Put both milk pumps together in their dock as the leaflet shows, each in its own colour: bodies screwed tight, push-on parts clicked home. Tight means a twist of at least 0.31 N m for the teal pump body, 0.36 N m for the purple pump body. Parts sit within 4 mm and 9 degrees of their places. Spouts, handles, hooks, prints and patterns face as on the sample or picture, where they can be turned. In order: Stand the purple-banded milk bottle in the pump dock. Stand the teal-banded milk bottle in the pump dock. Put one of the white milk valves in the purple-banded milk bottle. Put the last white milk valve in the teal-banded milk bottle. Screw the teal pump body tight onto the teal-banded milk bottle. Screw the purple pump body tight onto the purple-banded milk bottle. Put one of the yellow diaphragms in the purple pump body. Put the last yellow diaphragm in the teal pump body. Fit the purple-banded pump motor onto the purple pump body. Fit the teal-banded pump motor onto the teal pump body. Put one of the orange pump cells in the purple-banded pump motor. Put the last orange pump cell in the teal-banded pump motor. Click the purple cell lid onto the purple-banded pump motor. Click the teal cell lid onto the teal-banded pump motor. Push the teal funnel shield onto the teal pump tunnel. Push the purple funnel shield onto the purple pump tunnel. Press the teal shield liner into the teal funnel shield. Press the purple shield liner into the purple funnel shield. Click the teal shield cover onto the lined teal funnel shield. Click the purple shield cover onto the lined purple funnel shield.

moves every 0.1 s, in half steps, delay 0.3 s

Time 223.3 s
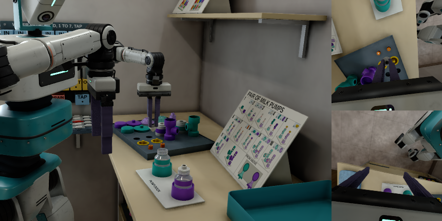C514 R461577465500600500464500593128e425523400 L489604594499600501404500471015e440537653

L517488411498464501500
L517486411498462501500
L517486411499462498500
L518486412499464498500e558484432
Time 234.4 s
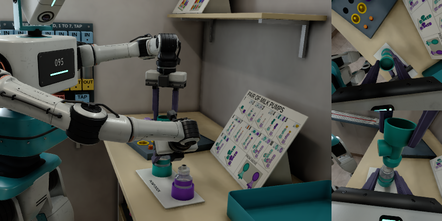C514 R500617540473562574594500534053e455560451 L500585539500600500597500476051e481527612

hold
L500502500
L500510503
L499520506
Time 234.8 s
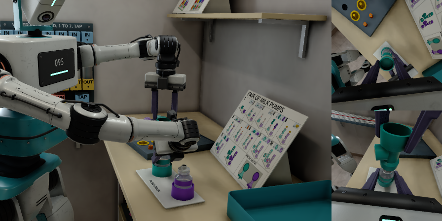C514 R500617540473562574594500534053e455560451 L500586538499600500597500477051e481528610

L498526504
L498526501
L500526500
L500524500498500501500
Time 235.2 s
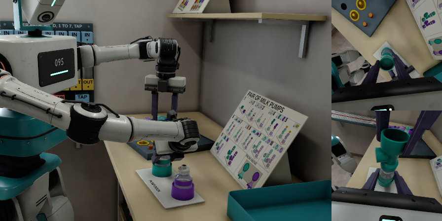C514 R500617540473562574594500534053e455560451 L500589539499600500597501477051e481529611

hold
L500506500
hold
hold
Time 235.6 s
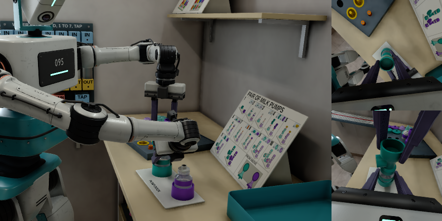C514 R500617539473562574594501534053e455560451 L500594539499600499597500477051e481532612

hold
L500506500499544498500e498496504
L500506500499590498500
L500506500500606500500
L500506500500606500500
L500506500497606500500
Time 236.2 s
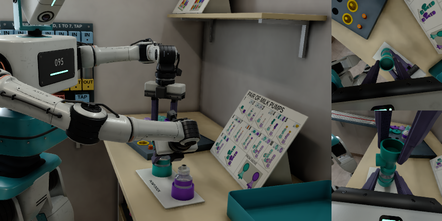C514 R500617539473562574594500534053e455560452 L500594539500600499590500456051e481531612

L500506500497606500500e498500504
L500506500499606498500
L500506500500608500500
L500504500500608500500
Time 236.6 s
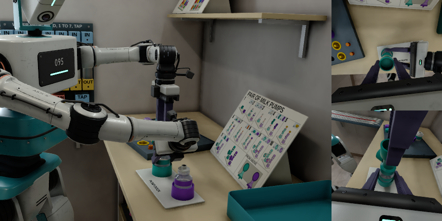C514 R500617540473562574594500534053e455560451 L500594539500600499531499405051e481533612

L500504500500606500500
L500504500499606498500
L500504500497608500500e498500504
L500504500498608501500
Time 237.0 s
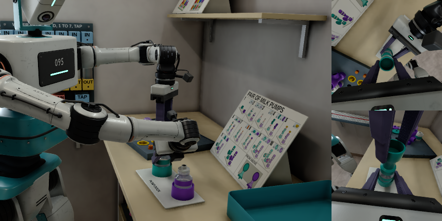C514 R500617540473562574594500534053e455560452 L500594539500600499453499412051e481533612

L500504500500606500500
L500504500499606498500
L500504500499606498500
L500504500499606498500e500500497
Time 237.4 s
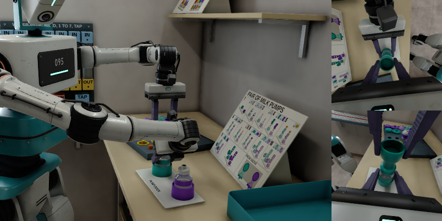C514 R500617540473562574594501534053e455560452 L500594539499600499404499472051e481533612

L500504500500608500500
L500504500500608500500
L500504500499606498500
L500504500499606498500e500502500
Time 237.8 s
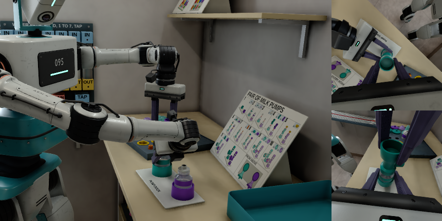C514 R500617540473562574594500534053e455560452 L500594539500600499413500549051e481534612

L500504500500608500500
L500504500500608500500
L500504500500606500500
Re502500499 L500502500497606500500e498500501
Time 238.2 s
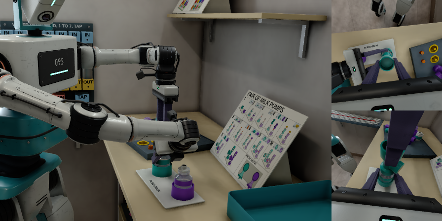C514 R500617540473562574594500534053e455560452 L500594539500600499475501597051e481535612

L500502500497608500500
L500502500499608498500
L500502500499598498513
L500502500500562500500
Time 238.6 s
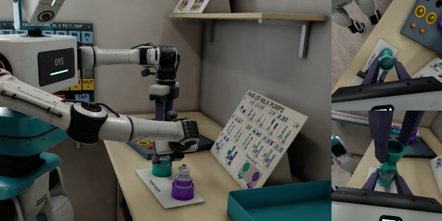C514 R500617540473562574594501534053e455560452 L500595539499600499552501585051e481535612

hold
hold
hold
hold
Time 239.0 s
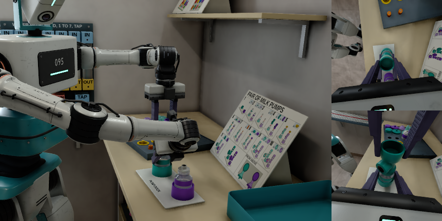C514 R500617540473562574594500534053e455560452 L500595539499600499590501543051e481536611

L500500500500494500500
L500500500500458500500e500494503
L500500500500420500500
L500500500501404502500
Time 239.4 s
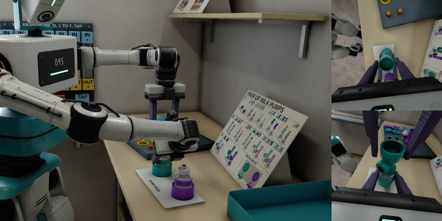C514 R500617540473562574594500534053e455560452 L500595539499600499590501543064e481536611

Re502500499 L500500500501400502500e500496500
L500500500500400500500
L500498500500400500500
L500500500498400501500
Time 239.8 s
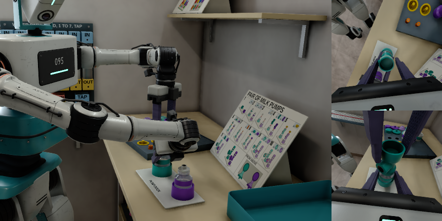C514 R500617540473562574594500534053e455559452 L500595539499600499551501586064e481536612

L500500500501400502500e500494500
L500500500501400502500
L500500497501400502500
L500502500501400502500
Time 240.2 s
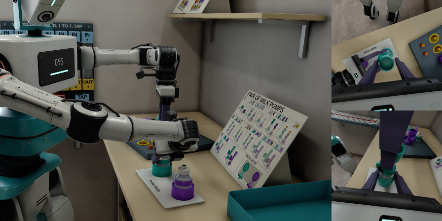C514 R500617540473562574594500534053e455559451 L500595539499600499477501597064e481536612

L500500500500400500500e498494501
L500500500500400500500
L500498500501398502500
L500500500501398502500
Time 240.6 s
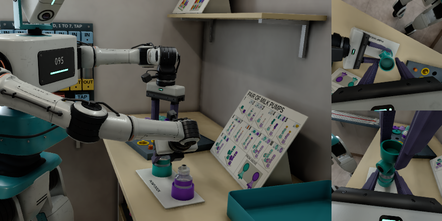C514 R500617540473562574594500534053e455559452 L500595539499600499416500554064e481535612

L500500500501408502500e500494500
L500500500500444500500
L500500500500480500500
hold
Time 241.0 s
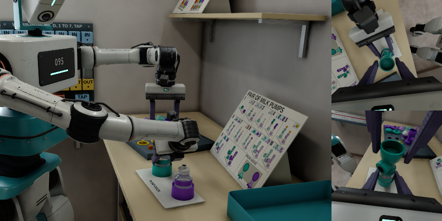C514 R500617540473562574594500534053e455559452 L500595539499600499402499481064e481535612

L500500500500500500477
R500500500
hold
hold
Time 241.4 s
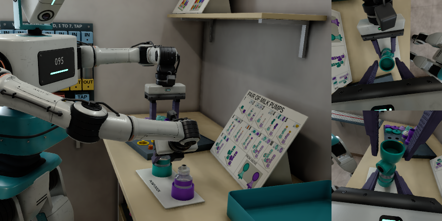C514 R500617540473562574594500534053e455559452 L500595539499600499406499465064e481534612

hold
hold
L500500500500544500500
L500500500500588500500
L500500500499602498500
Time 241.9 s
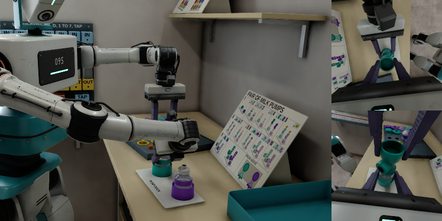C514 R500617540473562574594500534053e455559452 L500595539500600499406499465050e481534612

L500502500499604498500e498500504
L500502500499604498500
L500500500499604498500
L500500500499604498500
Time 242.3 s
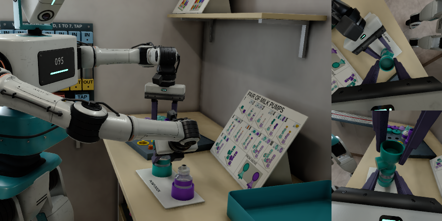C514 R500617540473562574594500534053e455559452 L500595539499600499403500526050e481535612

L500502500499596498500e498500501
L500502500500560500500
hold
hold
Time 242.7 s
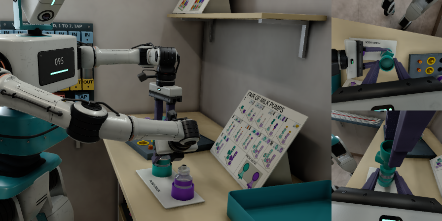C514 R500617540473562574594500534053e455559452 L500595539499600499450500586050e481535612

hold
L500500500499512498500
L500500500499526498500
L502500499500530500500
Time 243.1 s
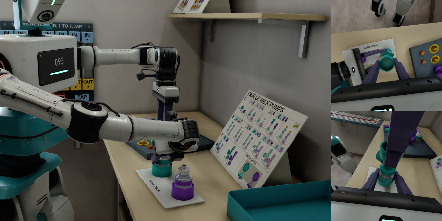C514 R500617540473562574594500534053e455559452 L500595539499600499465500594050e481535611

L502500499500530500500
L500500500500530500500
L500500500499530498500
L500500500497530500500
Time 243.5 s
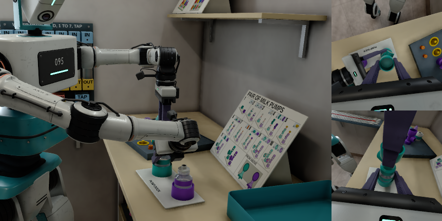C514 R500617540473562574594500534053e455559452 L500595539499600499483500599050e481535611

L500500500498530501500
L500500500500530500500
L500500500500530500500
L500500500499530498500
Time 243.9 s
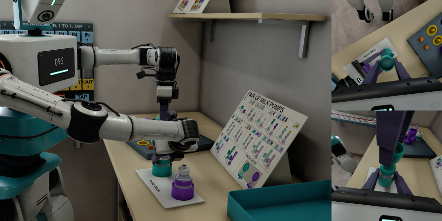C514 R500617540473562574594501534053e455559452 L500595539499600499506501600050e481536612

L500500500499528498500e501496502
L502500499500528500500
L500500500498530501500
L499502498498532501500
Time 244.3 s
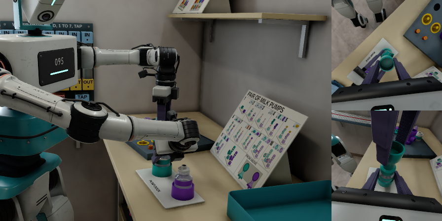C514 R500617540473562574594500534053e455559452 L500595539500600499529501596050e481536612

R500500500500500500500 L500500500500492500500
R500500500500498500500
R503500500
hold
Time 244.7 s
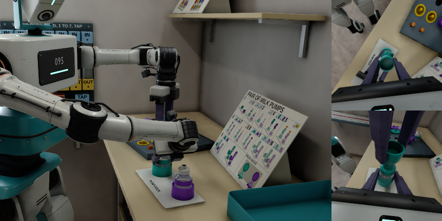C514 R500617540474562574595500533053e455559451 L500595539499600499544501590050e481536612

hold
L500500500500506500500
L500500500500516500500
L500500500502516499500
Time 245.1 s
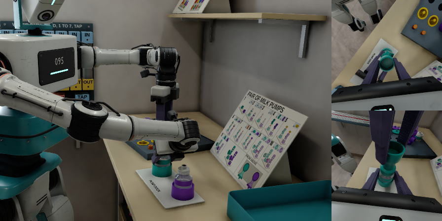C514 R500617540472562574594501535053e455559452 L500595539499600499538501592050e481536612

hold
hold
R499500498500496500521 L500500500500504500500
hold
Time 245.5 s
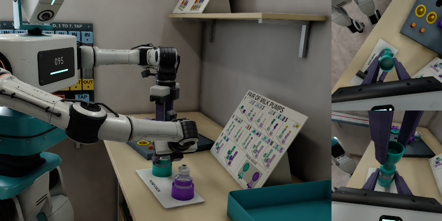C514 R500617540475562575595501532053e455559451 L500595539500600499544501590050e481536612

hold
hold
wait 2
L500500500500494500500
L500500500500462500500
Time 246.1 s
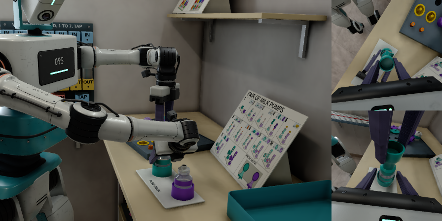C514 R500617539474562574595501533074e455559451 L500595539500600499546501589050e481536611

L500500500500428500500
L500500500501414502500e501494502
L500500500501412502500
L500500500500412500500
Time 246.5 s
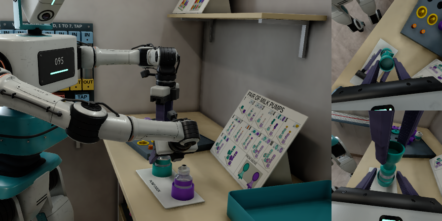C514 R500617539473562574594501533074e455559451 L500595539500600499534501594050e481536611

L500500500500412500500
L500500500500412500500
L500500500501418502500e502494499
L500500500501450502500
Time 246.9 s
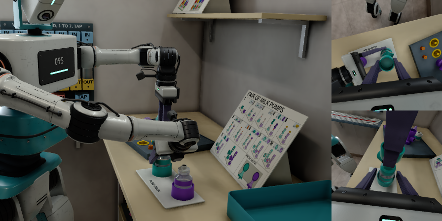C514 R500617539473562574594501533074e455559451 L500595539500600499469500595050e481536611

L500500500500484500500
hold
L500498500500500500500
L500500500500500500516
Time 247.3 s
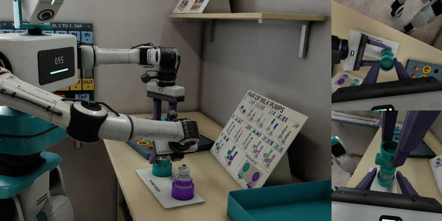C514 R500617540473562574594501533074e455559452 L500595539499600499424500565050e481535611

hold
hold
hold
R502498499 L500496500
R506488485 L500478500
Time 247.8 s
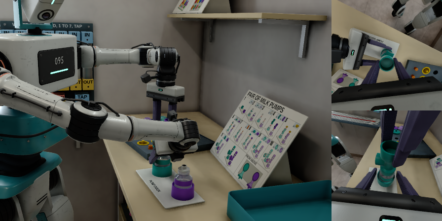C514 R500617540473562574594501533074e455559452 L500595539499600499423500564056e481535612

R512474470 L501458504500498500500
R518460448500502500500 L500442520500490500500
R523450432502504499500 L504438540500482500500
R524448420503510500500 L505460562500474500500
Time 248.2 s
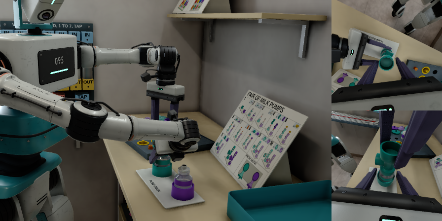C514 R500616538473562574594501533074e455558451 L500593539499600499423500564066e481534612

R525454415506518501500 L505490578501466502500
R524462407508526501500 L506510582501462502500
R522468404508532501500 L506516582503462500500e457504562
R520470403510534500500 L506516582502464499500e453504560
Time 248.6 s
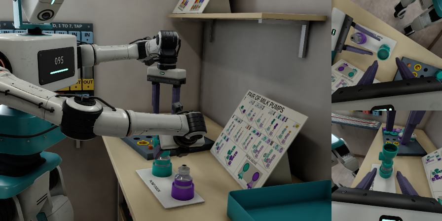C514 R505606524477561576596500529074e454554440 L501582547500600499416501554066e478530618

R522472404510534500500 L506514582500464500500e450504557
R523484403511534501500 L505516585501464502500e451508551
R521502410510532503500 L507514583503464500500
R516538442506520501500 L506514582502464499500
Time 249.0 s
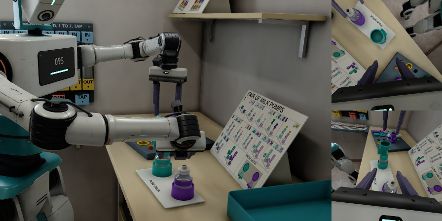C514 R510599503495556583600499506074e444553419 L502585565500600499404500528066e469532632

R508566481503510500500 L506516582500462500500
R506560511 L507518583501462502500
R506538521 L509516582501464502500
R502518516 L506514582502464499500
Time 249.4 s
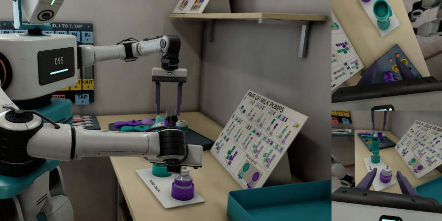C514 R514600485514551585599499484074e433555408 L504588584500600499400500500066e458533642

L504514583502464499500
L506516582502464499500
L506522576500466500500
L505526555500474500500
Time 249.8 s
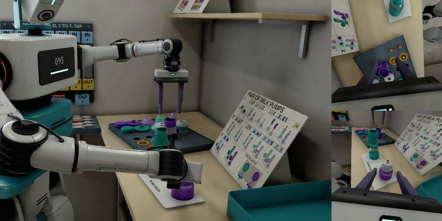C514 R515609488515550585598500483074e434560411 L505592602500600499404500472066e447535649

L503526533502486499500
L501518514503494500500
hold
hold
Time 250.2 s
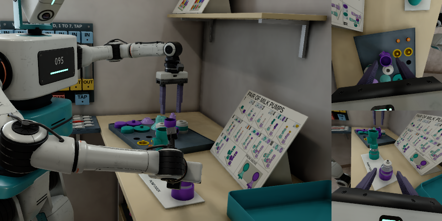C514 R515609488515550585598500483074e434560411 L506596618500600499414500449066e440535653

hold
hold
R504510518 L502512499
R506520533 L502524499499500498500
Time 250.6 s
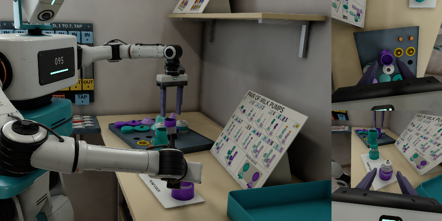C514 R515609488515550585598500483074e434560411 L507598620500600500415500447066e440536653

R506528543e517510522 L500536500
R507528545e517512525 L500540500
R508524542e515512526 L500534500
R506520533e512510521 L500524500
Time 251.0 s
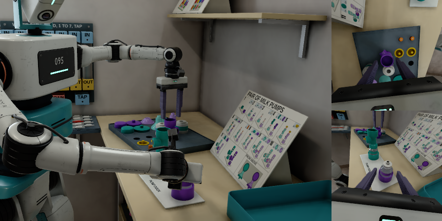C514 R516612493515550585599500483074e435561413 L507602620500600500415500447066e439536653

R502512519e506506511 L500514500
Re502502503
hold
R500500500500500500469 L500498500500500500474
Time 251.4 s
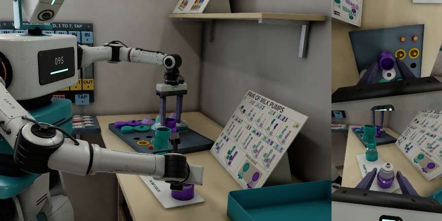C514 R517617501515550585599500483074e439564418 L507609620500600500415500447066e439537653

hold
L500500500
hold
hold
hold
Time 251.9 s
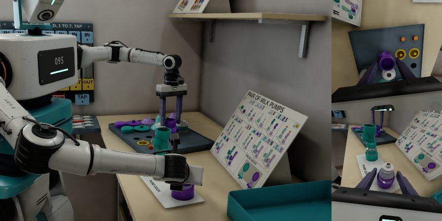C514 R517617501515550585598500483074e439564419 L507609620500600500415500447066e439537653

hold
hold
L500480500
L500458500
L500432497
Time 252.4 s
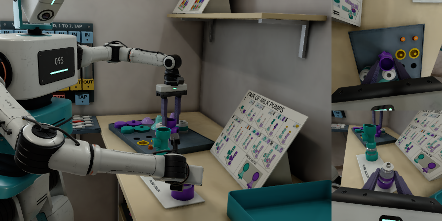C514 R517617501515550585598500483052e439564419 L507609620501600500415500447051e439537653

L501414492500496500500
L502408473500488500500
L504414454501482502500
Re500502500 L507434434501474502500e548484477
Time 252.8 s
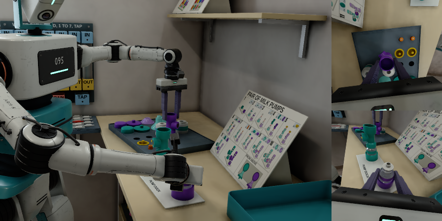C514 R517617501515550585598500483052e439564419 L507600619501600500415501447050e439536653

L508454420498466501500e552482472
L507470415498464501500e554488468
L507482415498464501500e551488465
L509484414500464500500
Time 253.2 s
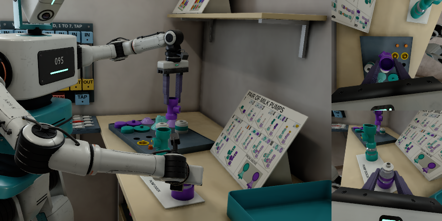C514 R517617501515550585598500483053e439564419 L508582610501600500424501436050e446533649

L509482414500464500500
L508484413499464498500
L506486414497464500500
L507484415498464501500
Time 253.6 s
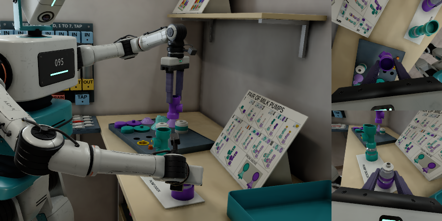C514 R517617501515550585598500483053e439565418 L509577591500600501444501417050e458530642

L509484414500464500500
L509484414499464498500
L507484415499464498500e534468443
L507482415499464498500e530460438
